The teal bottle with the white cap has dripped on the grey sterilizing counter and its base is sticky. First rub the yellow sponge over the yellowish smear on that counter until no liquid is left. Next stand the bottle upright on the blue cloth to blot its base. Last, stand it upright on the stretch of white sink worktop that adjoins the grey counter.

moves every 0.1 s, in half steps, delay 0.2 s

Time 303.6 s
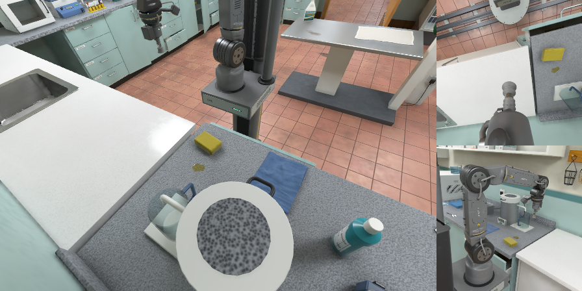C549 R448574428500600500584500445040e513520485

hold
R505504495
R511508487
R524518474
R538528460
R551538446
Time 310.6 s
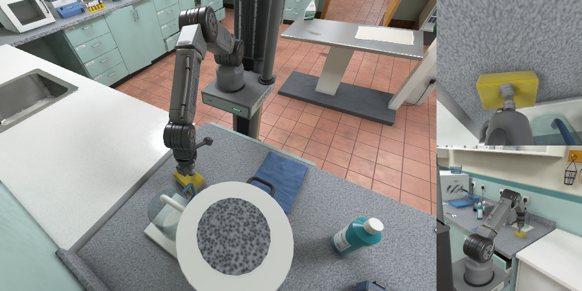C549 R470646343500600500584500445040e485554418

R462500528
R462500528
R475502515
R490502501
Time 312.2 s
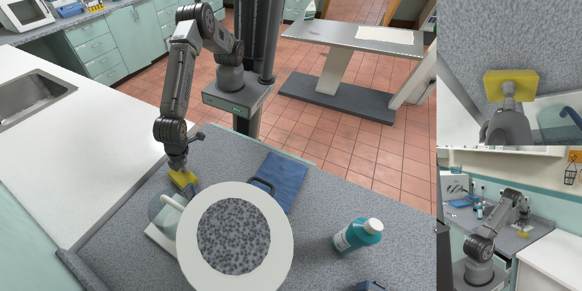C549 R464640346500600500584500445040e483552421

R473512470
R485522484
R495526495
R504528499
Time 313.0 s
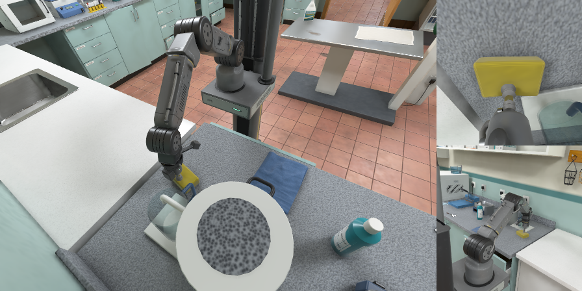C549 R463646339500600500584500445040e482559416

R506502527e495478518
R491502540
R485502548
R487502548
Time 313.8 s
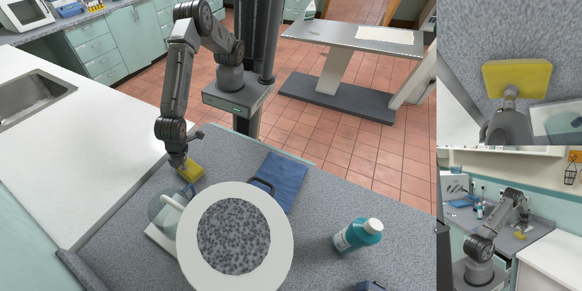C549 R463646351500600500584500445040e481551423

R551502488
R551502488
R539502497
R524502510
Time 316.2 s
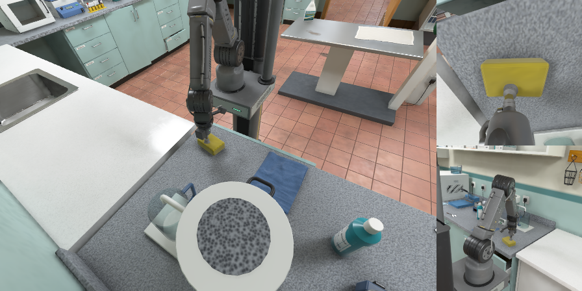C549 R483644381500600500584500445040e492532441

R501430498
R504414493
R506406486
R510404478
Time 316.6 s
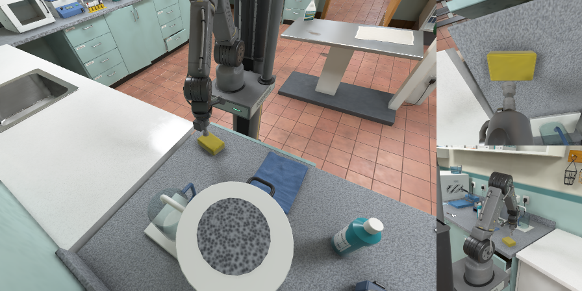C549 R483628380500600500584500445040e496527449

R518406468
R523412458
R529422448
R531432441
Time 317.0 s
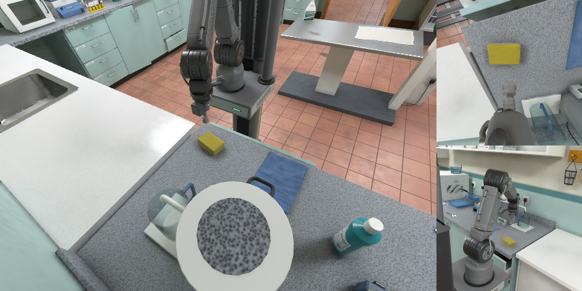C549 R487607373500600500584500445040e499525453

R530448444
R526462451
R519476465
R512486478
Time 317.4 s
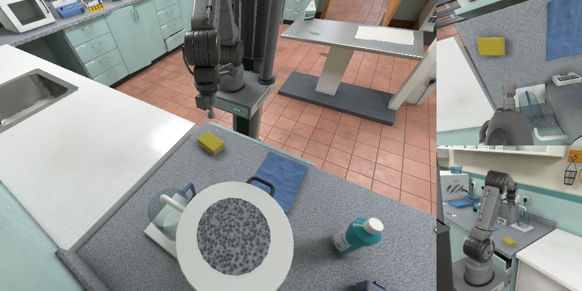C549 R493595361500600500584500445040e499528446

R505494490
R501498498
hold
hold
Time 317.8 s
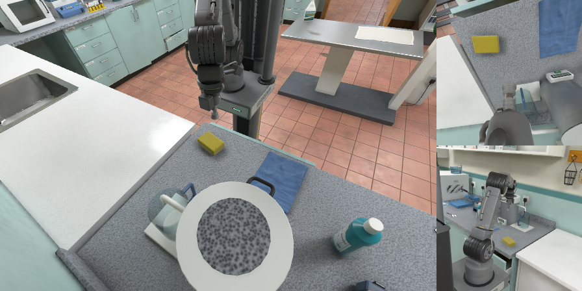C549 R495593358500600500584500445040e499529444

hold
B500506500
B500516500
B500527500
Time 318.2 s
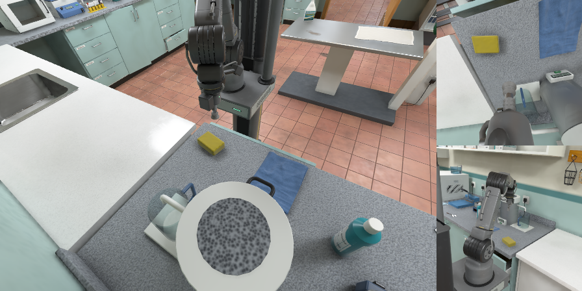C549 R495593358500600500584500445040e500529444

B500537500
B500546499
B500554499
B500559499
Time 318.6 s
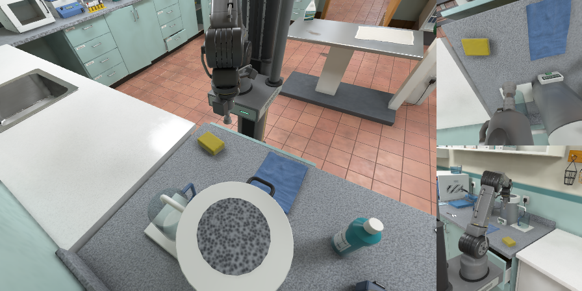C549 R508593349500600500584500445040e513529435

B500563499
B500565500
B500565500
B500563499
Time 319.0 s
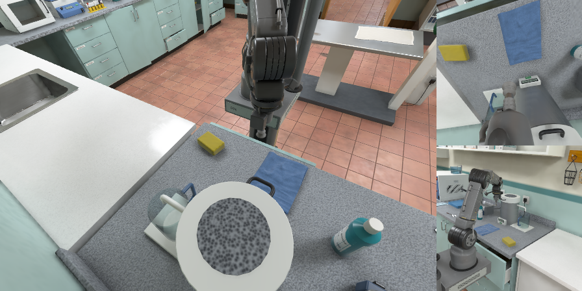C549 R531593334500600500584500445040e536529420

B500559499
B500554499
B500547500
B499538500
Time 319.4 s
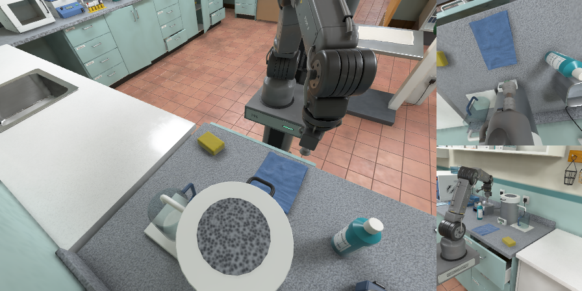C549 R553593320500600500583500445040e558529406

B499528500
B501517500
hold
hold
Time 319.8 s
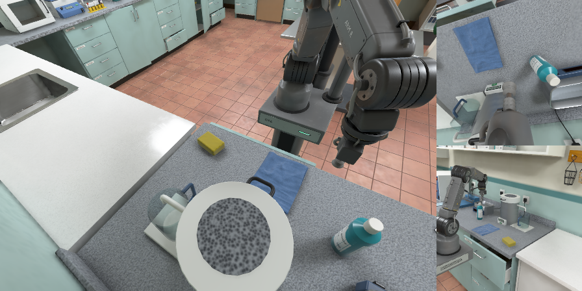C549 R564593312500600500583500445040e569529398

hold
hold
hold
hold
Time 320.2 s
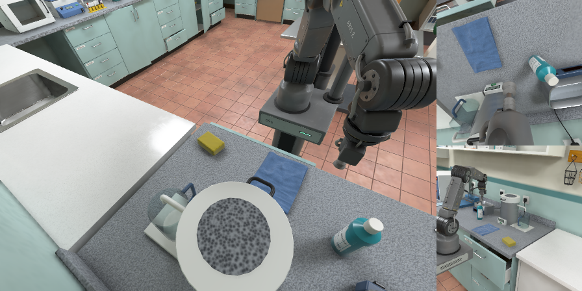C549 R564593312500600500583500445040e569529399

hold
hold
R505500490
R510500478
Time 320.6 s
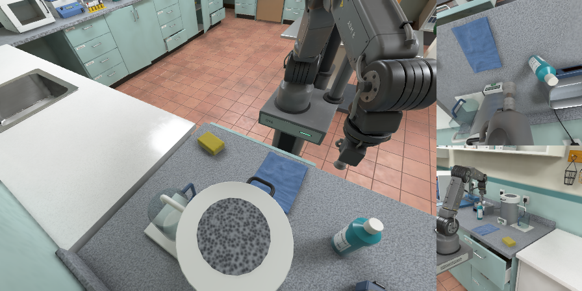C549 R564593312500600500583500445040e569529398

R520502461
R532502443
R539504426
R542506415
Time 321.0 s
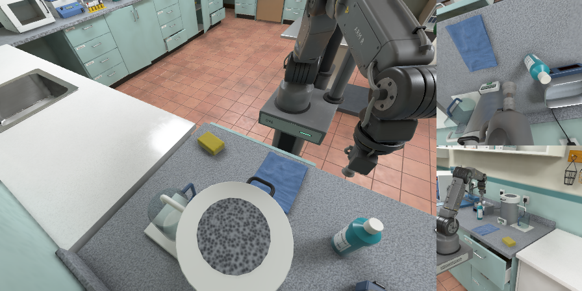C549 R567593306500600500583500445040e569531394

R540512422
R534516438
R521518463
R510518483
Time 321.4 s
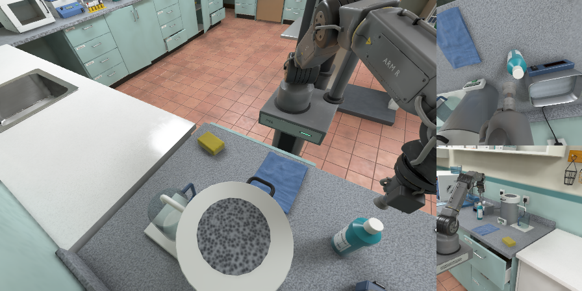C549 R577596288500600500583500445040e572546375

R503512495
hold
hold
hold
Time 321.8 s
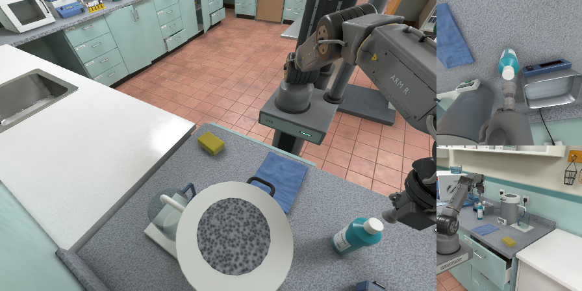C549 R578598285500600500583500445040e573549372

hold
R500506500
R498514501
R498524501
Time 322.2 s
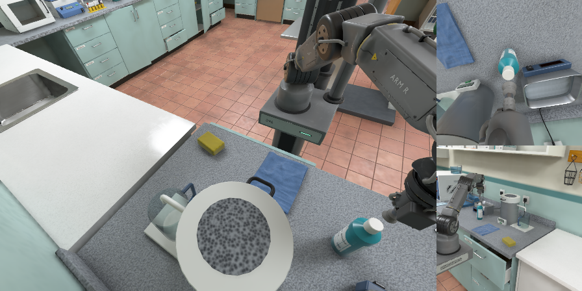C549 R578599285500600500583500445040e573549373

R499532502500498500460
R501534502
R500528500500500500500
R500522500
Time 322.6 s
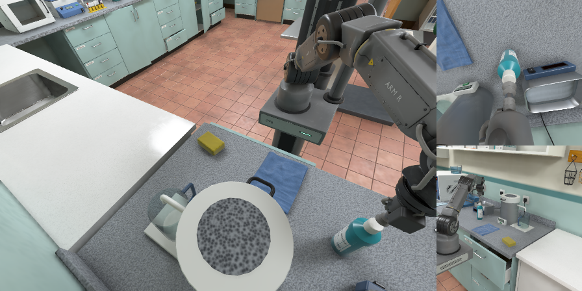C549 R578605286500600500584500446040e572549373

R498516501
hold
R500502500
hold
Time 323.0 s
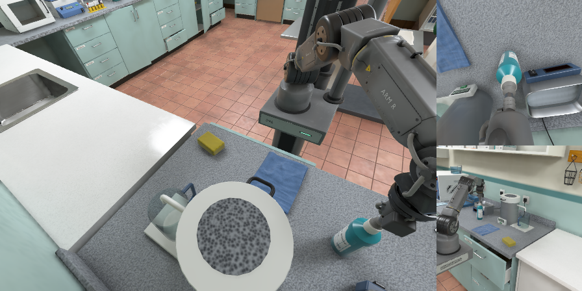C549 R578608286500600500584500445000e572549372

hold
R500490500
R497478503
R488460518
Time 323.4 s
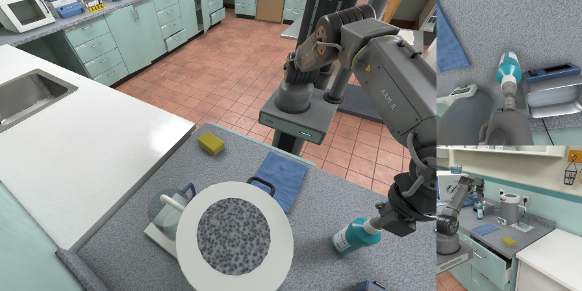C549 R578608286500600500584500445000e572549372

R478454538
R462464563
R451482583
R445492591
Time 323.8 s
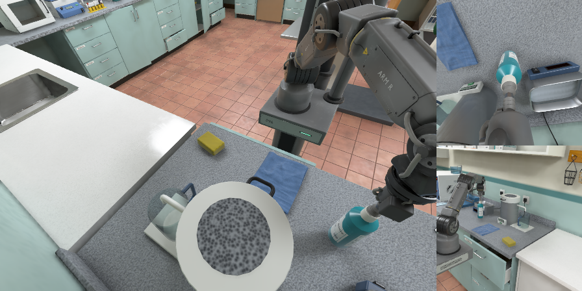C549 R574601292500600500584500445000e571544377

R445496591
R443496591
R443496593
R443498593
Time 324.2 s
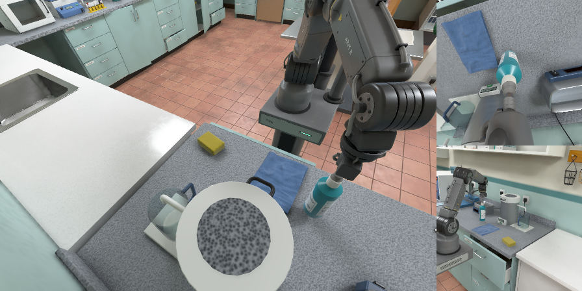C549 R560600314500600500584500445000e568529399

R444500589
R449506583
R458514572
R471526546
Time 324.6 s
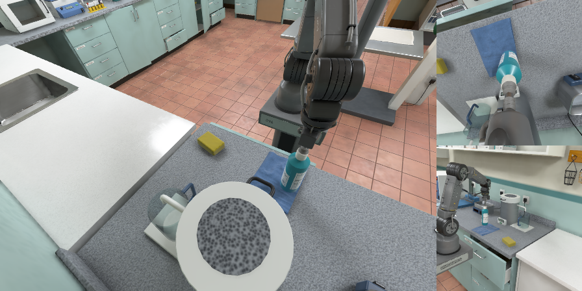C549 R550600331500600500584500445000e569524411

R487532520
R495526505
R500514500
R500506500
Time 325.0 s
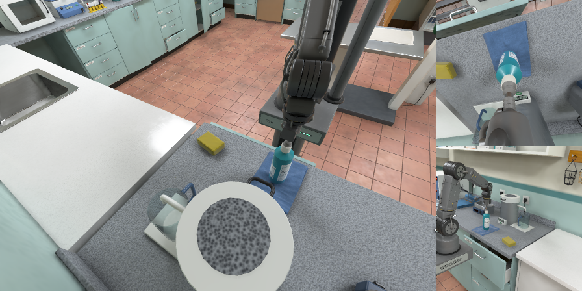C549 R544607340500600500584500445000e570522416

R500504500
R500502500
hold
hold
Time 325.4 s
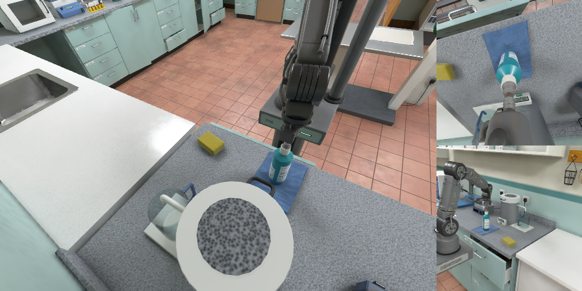C549 R544608340500600500584500445000e570522416

R500504500500500500530
hold
hold
hold
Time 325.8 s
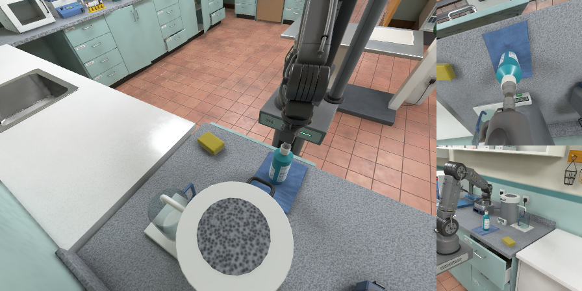C549 R544608340500600500584500445000e570522416

hold
hold
R500498500
R500496500
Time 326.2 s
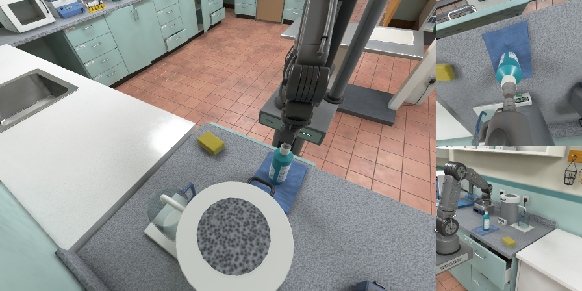C549 R544608340500600500584500445040e570523415

R500490500
R500482500
R500474500
R500468500
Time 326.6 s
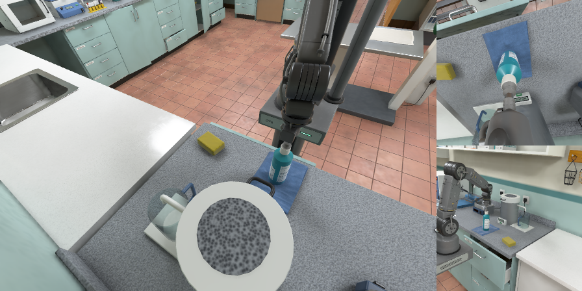C549 R544606340500600500584500445040e570522416

R500468500
R500472500
R500478500
R500486500
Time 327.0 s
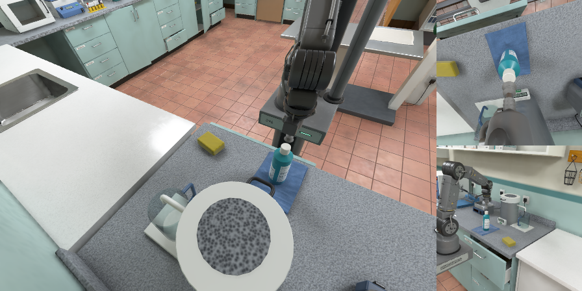C549 R544599340500600500584500445040e571522418

hold
R500498500
hold
hold
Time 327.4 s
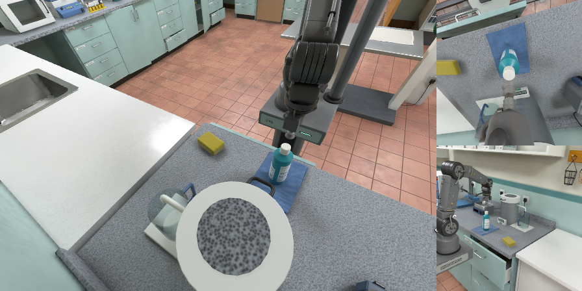C549 R544597340500600500584500445040e572522419

hold
R499506498
R499514498
R499526498
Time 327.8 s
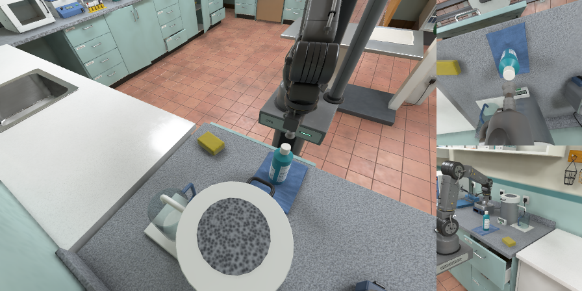C549 R544597340500600500584500445040e572522419

R498536501500500500460
R498536501
R500530500
R500522500
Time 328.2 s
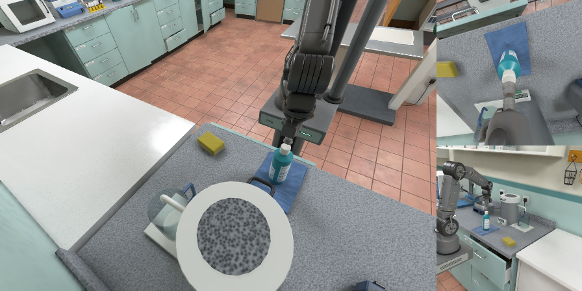C549 R544604340500600500584500445040e570522417

R500516500
hold
hold
hold
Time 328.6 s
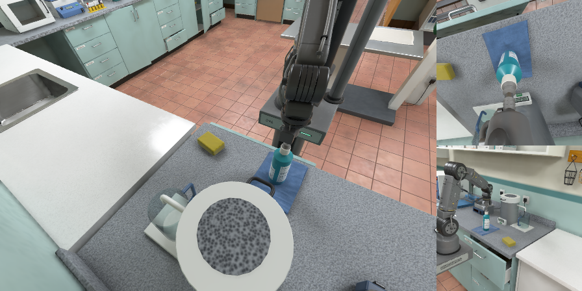C549 R544608340500600500584500445000e569523415

R500490500
R498476501
R491452505
R481434512
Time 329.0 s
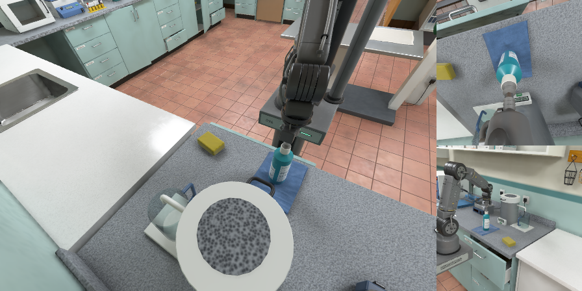C549 R544606340500600500584500445000e570522416

R455434525
R431448541
R414470550
R409488553
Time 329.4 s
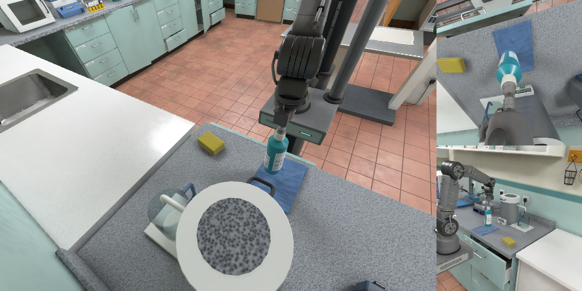C549 R534593345500600500584500445000e571521421

R407498554
R408498556
R408498556
R407498554
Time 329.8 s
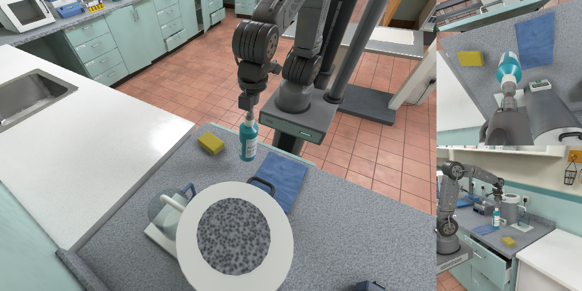C549 R514592357500600500584500445000e568521423

R407498554
R407498554
R407498554
R407500554
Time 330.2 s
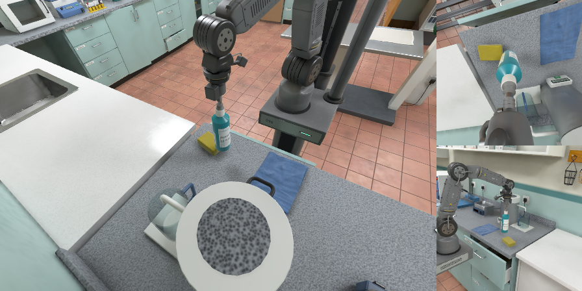C549 R493592369500600500584500445000e561523421

R408500556
R408498556
R407498554
R409498553
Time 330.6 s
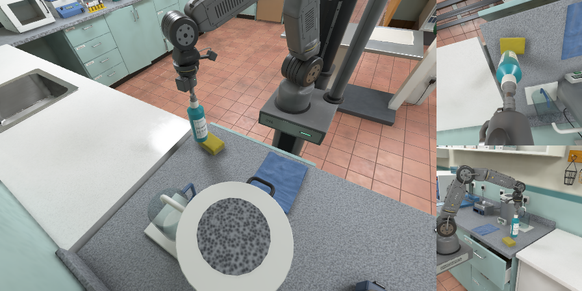C549 R475592380500600500584500445000e553526419

R407498554
R408498556
R408504556
R413512552
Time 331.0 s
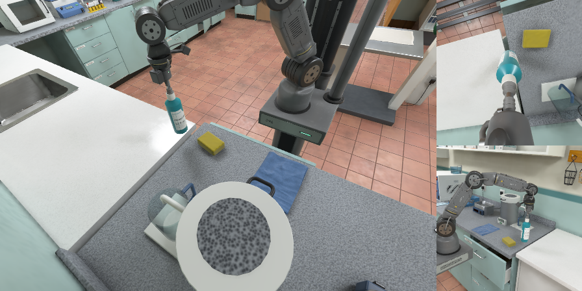C549 R455592392501600500584500445000e540532417

R427532542
R445550532
R470550517
R490542507
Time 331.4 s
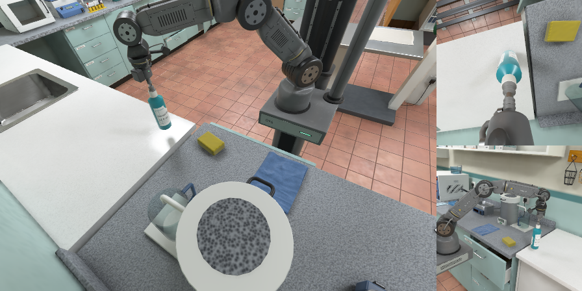C549 R436599403500600500584500445000e522545419

R500528500
R502514499
R502506499
R500506500
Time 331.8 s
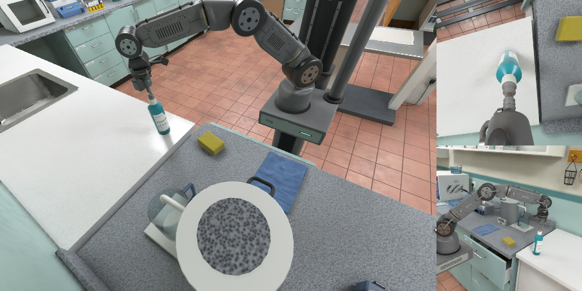C549 R434606404500600500584500445000e520547419

hold
R500506500
hold
hold
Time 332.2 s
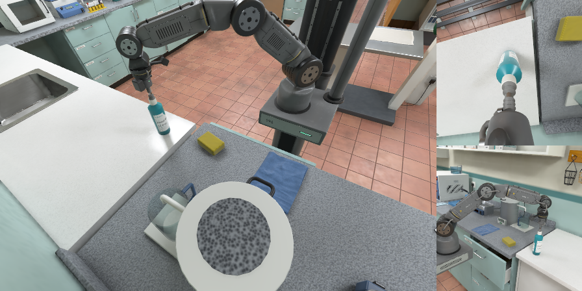C549 R434606404500600500584500445000e520547419

R500508500500500500530
hold
hold
hold
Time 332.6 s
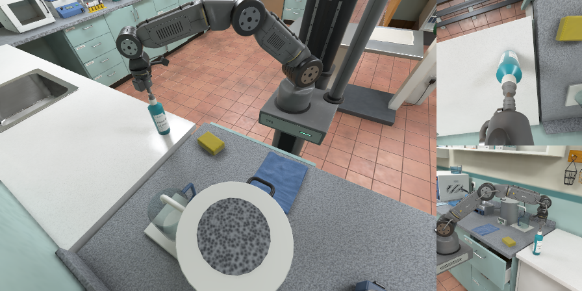C549 R434606404499600500584500445000e520547419

hold
hold
R502498499
R502488499
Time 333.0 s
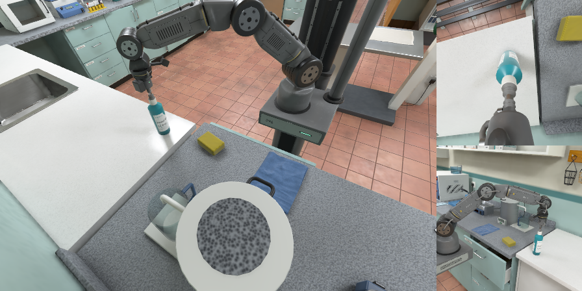C549 R434607404500600500584500445040e520547419

R500472500
R501454502
R508440512
R518432528
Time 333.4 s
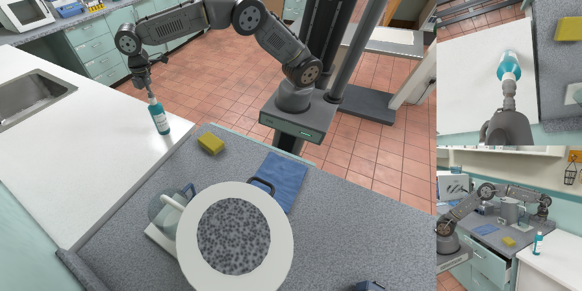C549 R434601404500600500584500445040e521546419

R526438538
R529456544
R524472539
R516482527
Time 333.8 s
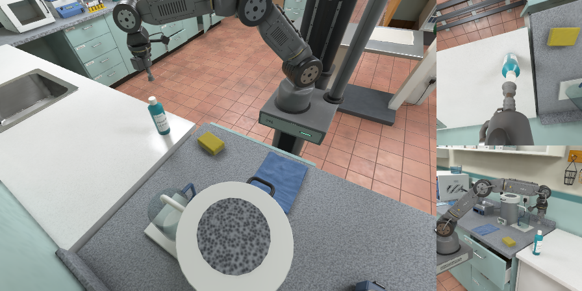C549 R440588412500600500584500445040e526540423

R508492512
R503498503
hold
R500500500
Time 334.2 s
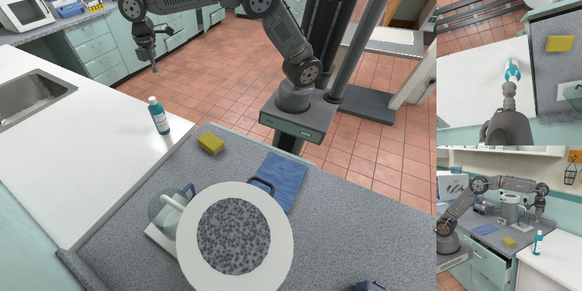C549 R442586415500600500584500445040e529538424

hold
hold
hold
hold
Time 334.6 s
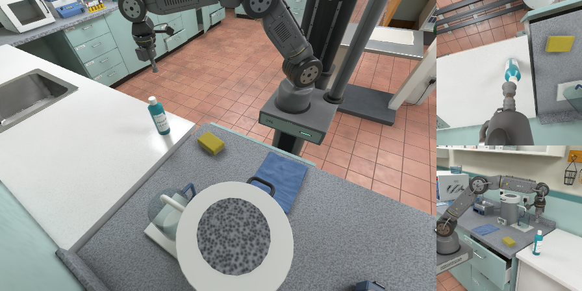C549 R442586415500600500584500445040e529538424

hold
hold
hold
hold
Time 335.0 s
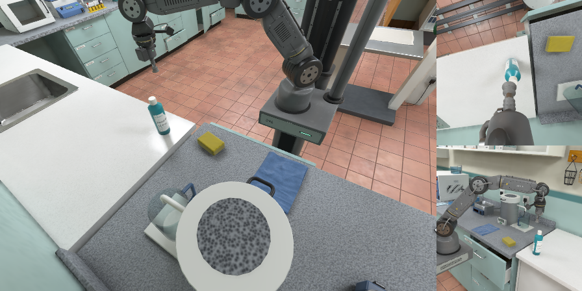C549 R442586415500600500584500445040e529538424

hold
hold
hold
hold
